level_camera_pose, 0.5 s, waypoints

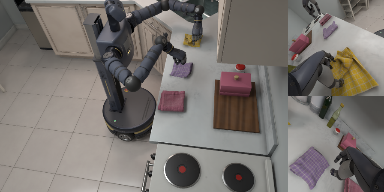R 109 1159 1216, 5 100 -1, 99 -5 -12, 12, tips 15 28 125, 15 66 126, 7 44 74, -10 40 66, -22 39 60. L 249 1270 1572, 1 100 3, 24 -3 97, 43, tips 15 -8 123, 14 -88 124, 6 -43 75, -10 -40 66, -22 -39 59. Base. Camera 2196, -9 77 64, 99 11 0
R527790554505600499599495488012t500500500i500500500m500500500r500500500l500500500 L562817643501600503524497597043t500500500i500500500m500500500r500500500l500500500 B500500500

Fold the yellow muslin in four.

R528790554505600499599495487012t500499500l501500500 L563819645501600502525498597038t500498501i501505501m500500498r500500499l501500500
